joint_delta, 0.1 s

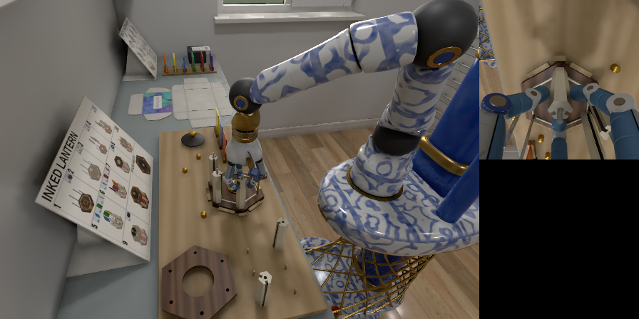R joints -50 31 -65 114 34 57 -3, 461 -16 133, 0 -1 -100, 88 -48 0, 27, tips 0 -21 146, 19 11 146, -19 11 147. Torso joints 495. Base. Camera 584 487 639, -17 -75 -64, -98 19 3

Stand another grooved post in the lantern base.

R500500500500500500500509t500495500i503502500m496502500 B500500500
